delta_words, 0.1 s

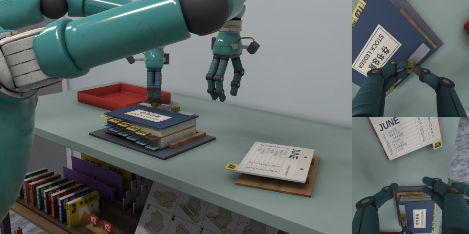R 128 237 1052, 0 100 0, -64 0 -77, 50, tips 0 -34 146, 12 33 147, -12 33 147. L -59 304 1265, 0 100 0, 1 0 100, 12, tips 0 15 144, 12 -14 145, -12 -14 145. Base. Camera 406, 0 28 96, 100 -1 0

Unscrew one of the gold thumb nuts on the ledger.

R right 1 away 1 close 1t500500500i500500500m500500500 L left 1 down 7 ccw 29 close 4t500497499i500500501m500501500 B500500500
